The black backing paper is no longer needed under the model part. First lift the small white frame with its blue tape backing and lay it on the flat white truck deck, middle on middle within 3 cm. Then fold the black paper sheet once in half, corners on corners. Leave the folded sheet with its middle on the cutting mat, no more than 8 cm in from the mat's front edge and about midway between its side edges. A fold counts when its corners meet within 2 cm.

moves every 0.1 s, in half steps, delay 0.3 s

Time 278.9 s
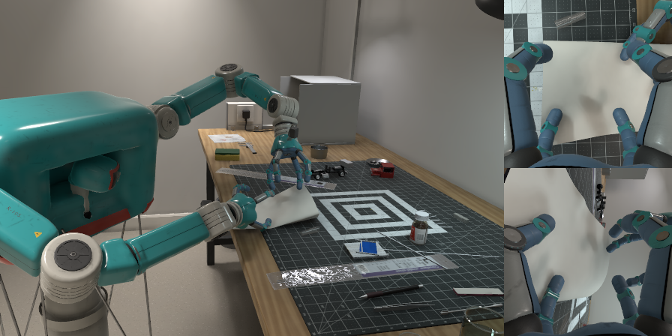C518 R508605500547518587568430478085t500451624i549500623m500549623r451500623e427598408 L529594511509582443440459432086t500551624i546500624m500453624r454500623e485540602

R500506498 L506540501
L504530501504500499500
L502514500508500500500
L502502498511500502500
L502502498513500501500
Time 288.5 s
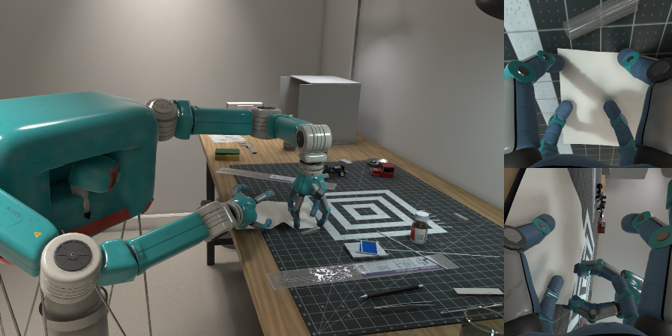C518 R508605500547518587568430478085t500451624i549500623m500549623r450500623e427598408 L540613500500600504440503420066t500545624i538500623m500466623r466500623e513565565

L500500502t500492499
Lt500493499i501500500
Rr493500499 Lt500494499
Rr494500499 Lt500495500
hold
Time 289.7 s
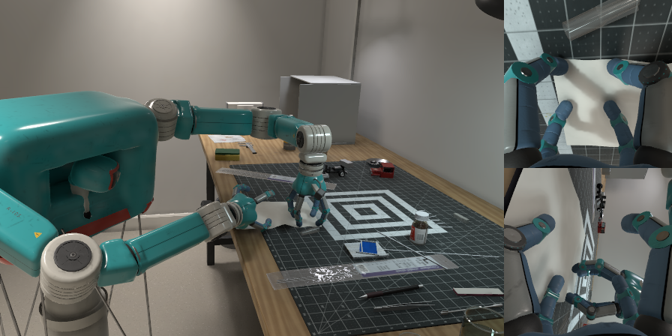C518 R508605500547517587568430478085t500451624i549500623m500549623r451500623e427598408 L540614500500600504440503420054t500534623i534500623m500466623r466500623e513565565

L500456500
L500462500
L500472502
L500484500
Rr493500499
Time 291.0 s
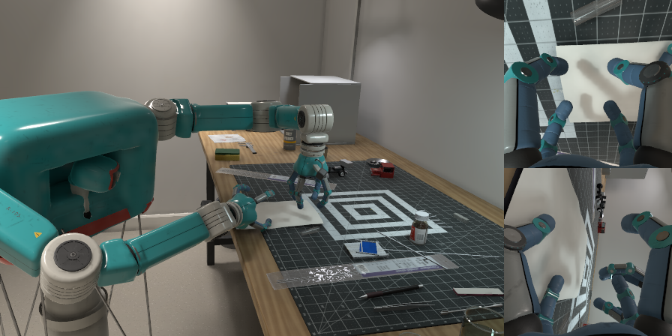C518 R508605500547518587568430478085t500451624i549500623m500549623r450500624e427598408 L540601500500600504440503420055t500534623i534500623m500466623r466500623e514560564

L469532500
Rr493500499 L480538502502498502500
L490538502
L496528499
L498518500
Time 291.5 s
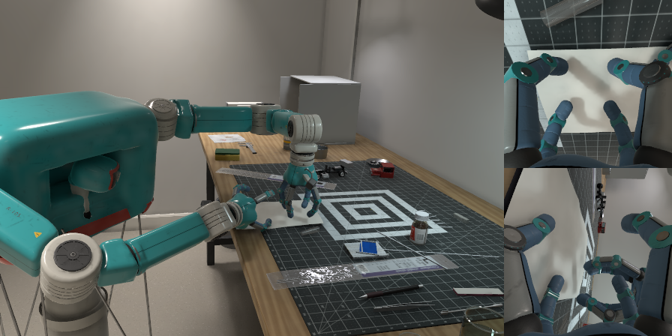C518 R508605499547518587568430478085t500451624i549500623m500549623r451500624e427598408 L534608500500600505442504418055t500534623i534500623m500466623r466500623e513563566

L498518500
R500500498r494500499 L498522500i500500501
R499488494
R496476491 L500520502502500502500t500502501
R495468487r499500499
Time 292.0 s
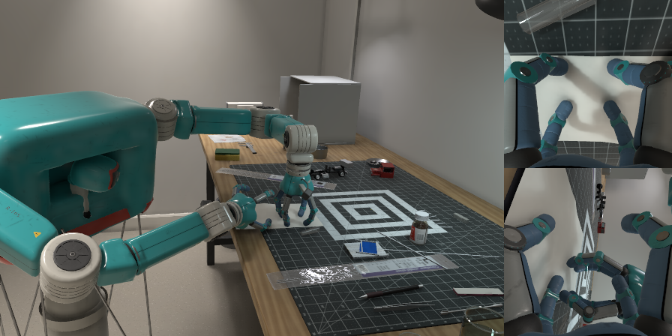C518 R508605500547518587567430478085t500451624i549500623m500549623r450500623e427598408 L532614500500600505443503418054t500533623i534500622m500466623r466500623e513565567

R492466481r504500500 Li501500502
R485468468r505500501
R478466454 Lt500503501
R469460439e477474429 L498520502t500503502
R462456426r502500500e469472421
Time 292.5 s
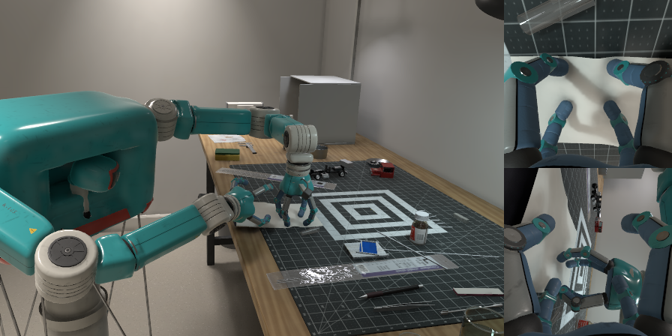C518 R506599497547518587568431478085t500451624i549500623m500549623r446500622e427594403 L532614500500600503442502418054t500533622i534500622m500466623r466500623e513566567

R459456421r501500500e459478421 Li502500502
R459456421e454484428 Lt500504502i502500502
R459456421e450486435
R461458422e447488442 Li503500503
R465462430e451492451
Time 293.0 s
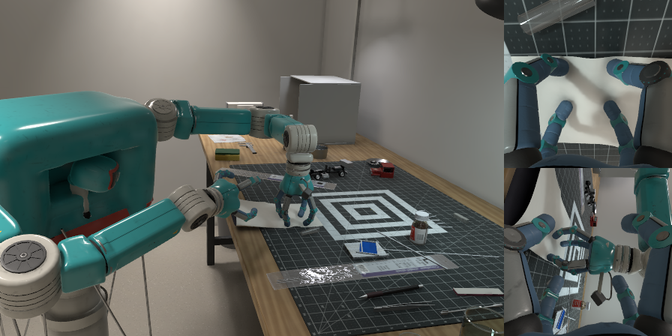C518 R497588479547518587568430477085t500451624i549500623m500549623r450500623e420587383 L533614500500600503443502418054t500533623i533500622m500466623r466500623e513566568

R469468441e457496462
R479476457502500502500e468498474 Lt500505501
R488484474 Li504500502
R496492489500500500500
Lt500505502
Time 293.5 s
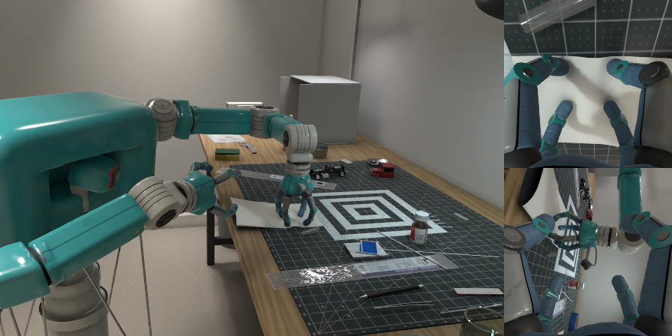C518 R486578459547518587568430478085t500451624i549500623m500549623r450500623e407584368 L533614500500600503443502418054t500533623i533500623m500466623r466500623e513565568

Li505500502
Lt500506502
hold
Lt500506501
R504502499 Li506500501
R506502499
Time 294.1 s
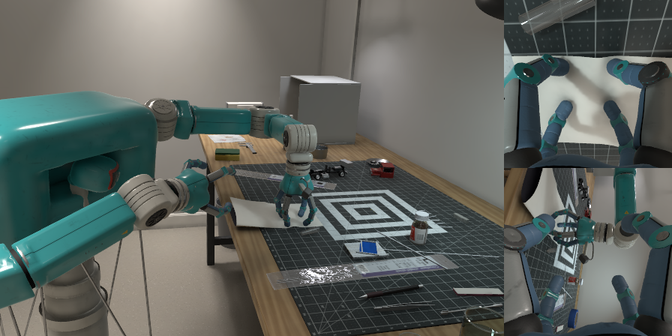C518 R484576455547517587568431477085t500451624i549500623m500549623r450500623e404583366 L533614500500600503443502418054t500533623i533500623m500466623r466500623e513565568

hold
Lt500507501i506500502
hold
Li507500502
L498510500t500507502
L498498500
L496486501
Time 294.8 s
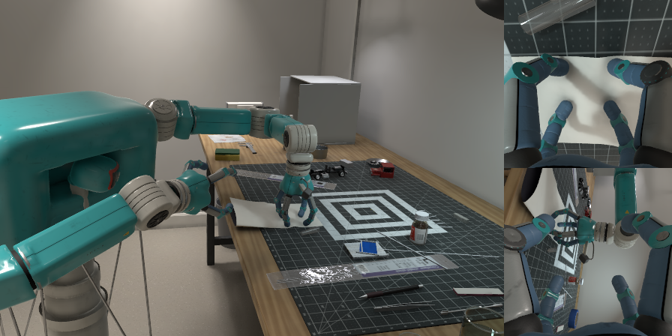C518 R485576455547517587568431477085t500451624i549500623m500549623r450500623e404584366 L533614500500600503443502418054t500534623i533500623m500466623r466500623e513565568

L494476499t500504501
L487472499t500497499i501500500
L477480497t500495499i496500499
L471492496t500495499i495500499
L471500496i496500499
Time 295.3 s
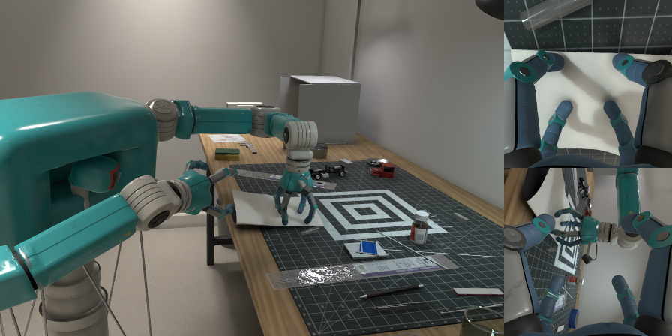C518 R485576455547517587568431477085t500451624i549500623m500549623r450500623e404584366 L532611500499600505443503418061t500540625i539500625m500466623r466500623e513564567

L479512498
L492522500
L498524500
L498522500
L498518500
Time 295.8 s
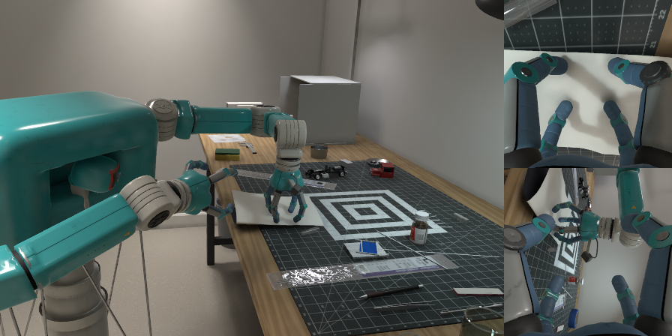C518 R485576455547517587568431477085t500451624i549500623m500549623r450500623e404584366 L525611499499600505443504418055t500535623i535500623m500466623r466500623e513564567

L498522502
L500524502
hold
hold
hold
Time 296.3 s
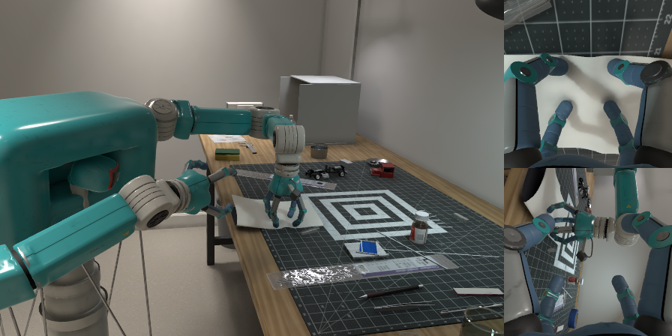C518 R485576455547517587568431477085t500451624i549500623m500549623r450500623e404584366 L525614498500600503443503418054t500534622i534500622m500466623r466500623e513566567

L499510504i501500502
L499496504
L498484502t500501501
L498472502
L485468499502500498500
L469472496501500496500i499500499
L456480493501500494500
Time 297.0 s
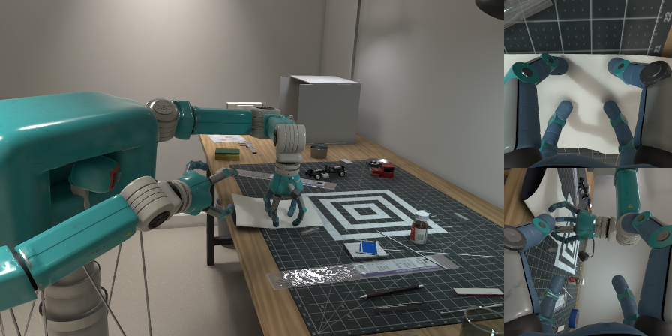C518 R485576455547517587568431477085t500451624i549500623m500549623r450500623e404584366 L525613499499600505443503418055t500535623i535500624m500466623r466500623e513565567

L447486493501500494500
L449496492501500496500t500499500
L456508493501500496500
L472522496
L490534500
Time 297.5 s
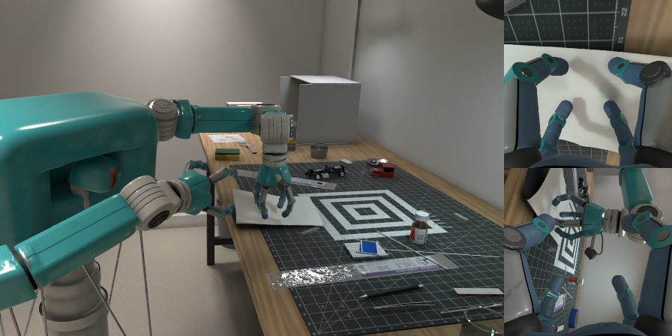C518 R485576455547517587568431477085t500451624i549500623m500549623r450500623e404584366 L517607497503600505443506418055t500535624i534500623m500466623r466500623e513563566

L496534503
L498526500
L498520500
L500522502t500501500
L500524502t500502500i501500501
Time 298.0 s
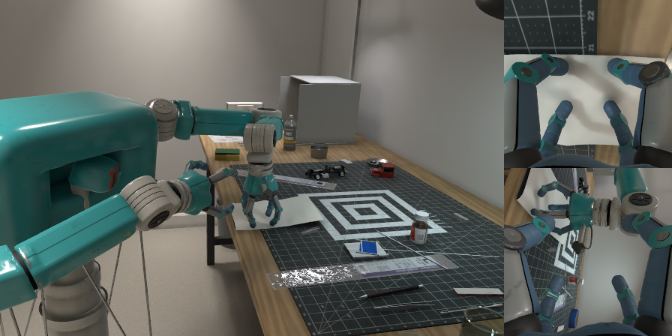C518 R485576455547518587568431477085t500451624i549500623m500549623r450500623e404584366 L511614496505600506443508418055t500534624i534500623m500466623r466500623e513566565

L500522502504500501500
Lt500503501i502500502
Lt500503502
L498510502t500504502i502500503
L498494502i503500503
L498476502t500504502i503500503
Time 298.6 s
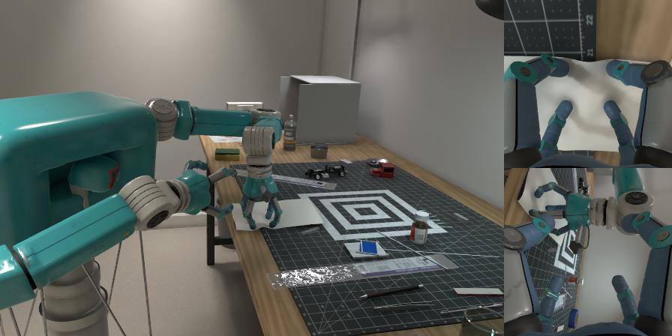C518 R485576455547517587568431477085t500451624i549500623m500549623r450500623e404584366 L511615496506600504443507418053t500533622i533500621m500466623r466500623e513567565

L498458502
L492462500t500499500i500500499
L481478498
L475496497t500498499i499500498
L475506497
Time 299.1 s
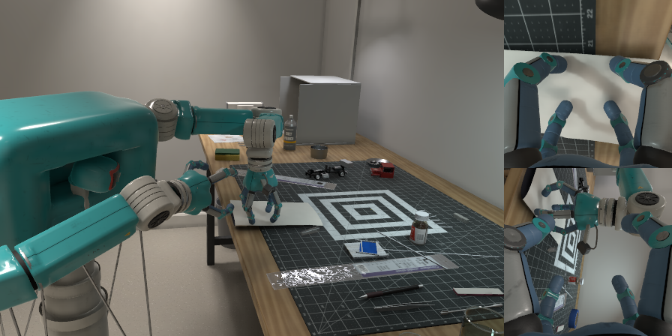C518 R485576455547517587568431477085t500451624i549500623m500549623r450500623e404584366 L510609496505600506443508418057t500537624i536500625m500466623r466500623e514565565

L484518499
L492530500
L498532500
L500524500
L498518502
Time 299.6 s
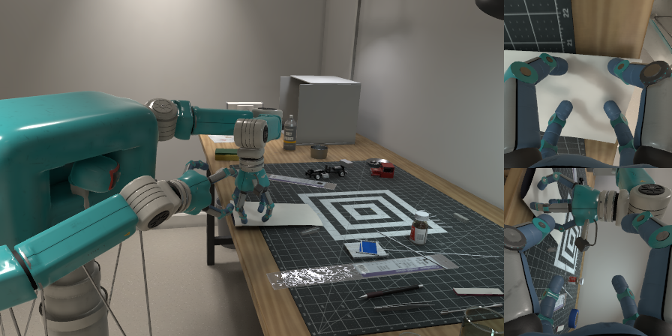C518 R485576455547517587568431477085t500451624i549500623m500549623r450500623e404584366 L505611495505600506443508418055t500534623i535500623m500466623r466500623e514565563

L498522502i500500501
hold
L500522502i500500502
hold
L499520504t500502502
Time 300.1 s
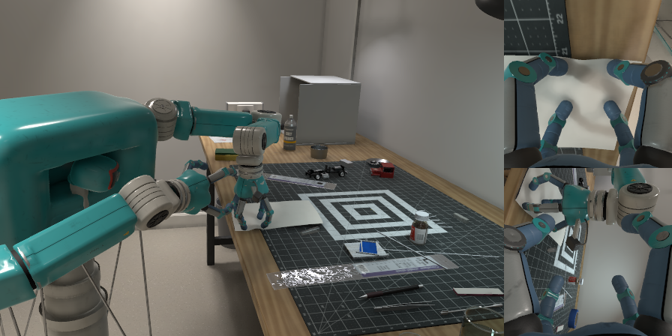C518 R485576455547517587568431477085t500451624i549500623m500549623r450500623e404584366 L505614495506600504443507418054t500533622i534500622m500466623r466500623e514568563

L499510504i501500503
L499494504t500503502
L498478502t500503502
L500462502t500501501
L498450500502500502500t500499500e504462497
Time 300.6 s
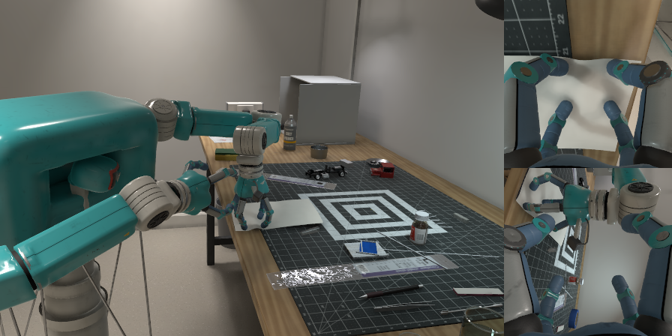C518 R485576455547517587568431477085t500451624i549500623m500549623r450500623e404584366 L505614495505600504443507418054t500534623i534500623m500466623r466500623e513568564

L500448500501500504500t500499499i499500499e502450500
L500450500499500506500t500499499e500460502
L500456502498500509500e498478502
L500464502499500506500e499484504
L498474502
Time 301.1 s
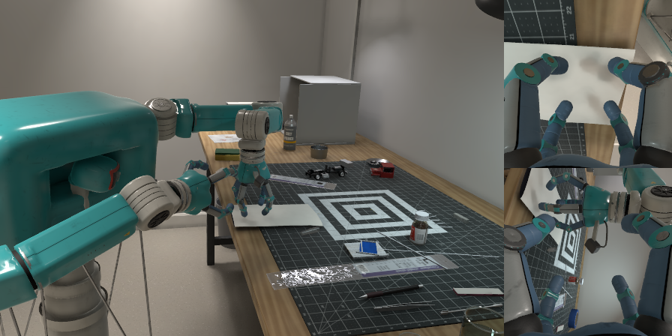C518 R485576455547517587568431477085t500451624i549500623m500549623r450500623e404584366 L505604495503600506443507418055t500535624i534500624m500466623r466500623e514560563

L498486500
hold
hold
hold
L499484516t500506500i507500500m500493501r493500501
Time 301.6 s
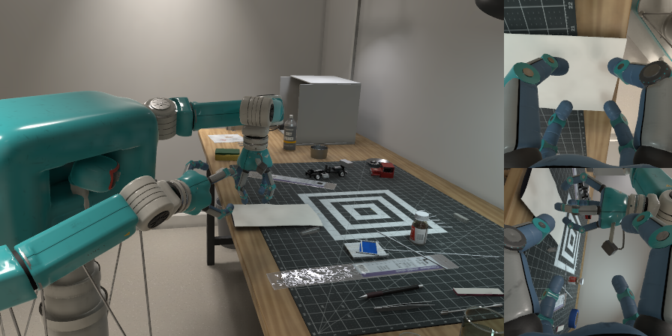C518 R485576455547517587568431477085t500451624i549500623m500549623r450500623e404584366 L505597495499600506442504418055t500534623i534500624m500466623r466500623e514556563

L501468535t500515500i515500500m500485501r485500501
L504452550t500521500i522500500m500478500r479500500
L505444560
L507440570r490500499
L510442578500500502500i504500499
L516452585
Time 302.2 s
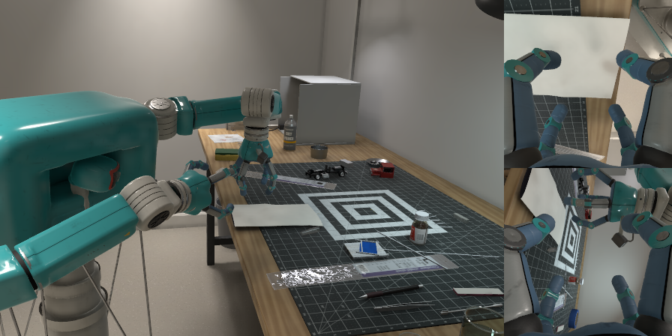C518 R485576455547517587568431477085t500451624i549500623m500549623r450500623e404584366 L506591502500600505442504418081t500548624i546500624m500454624r453500624e512552570

L520462588
L521468592
L521470592500500500500
L523472591
L523472589
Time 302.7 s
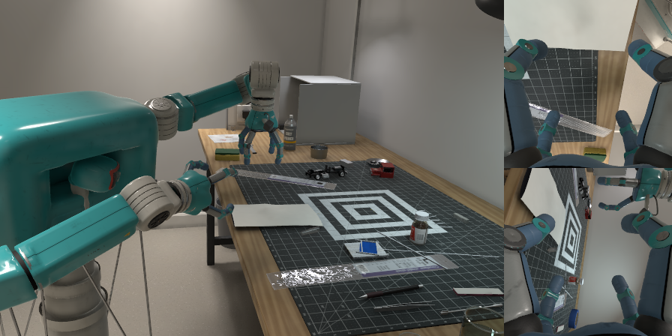C518 R485576455547517587568431477085t500451624i549500623m500549623r450500623e404584366 L510577523499600505442504418100t500556623i556500623m500444623r444500623e498541590

L521474581
L519478572500500500500
L513484552e464488514
L508488537
L504492520
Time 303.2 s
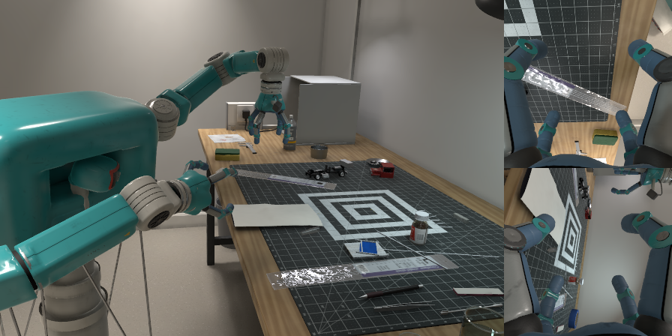C518 R485576455547517587568431477085t500451624i549500623m500549623r450500623e404584366 L516570548499600505442504418100t500556623i556500623m500443623r444500623e476528604

hold
hold
hold
hold
hold
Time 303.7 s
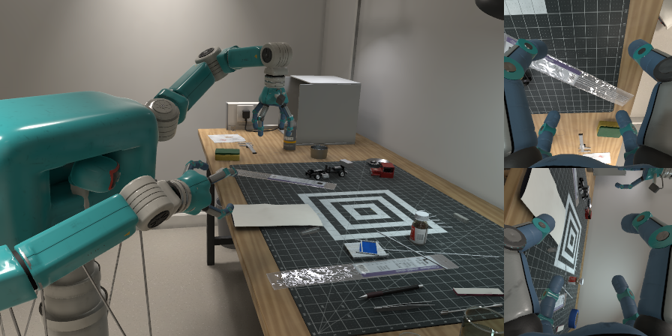C518 R485576455547517587568431477085t500451624i549500623m500549623r450500623e404584366 L518568557499600505442504419100t500556623i556500623m500443623r444500623e470526606

hold
hold
hold
hold
hold
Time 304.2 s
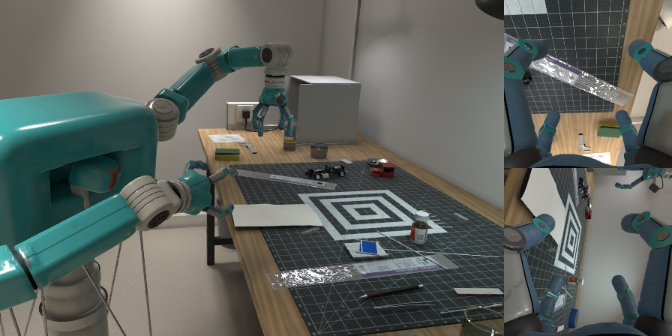C518 R485576455547517587568431477085t500451624i549500623m500549623r450500623e404584366 L518568556499600505442504418100t500556623i556500623m500443623r444500623e470526606

hold
hold
hold
hold
hold
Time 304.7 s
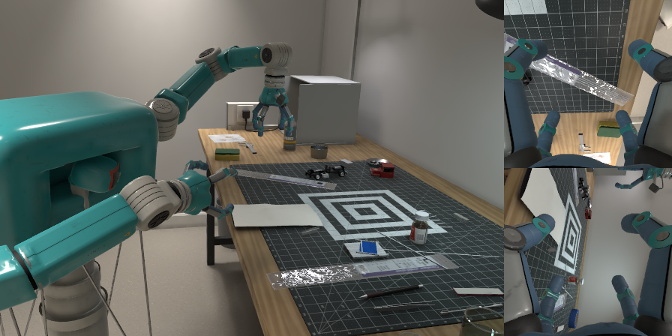C518 R485576455547517587568431477085t500451624i549500623m500549623r450500623e404584366 L518568556499600505442504418100t500556623i556500623m500443623r444500623e470526606

done
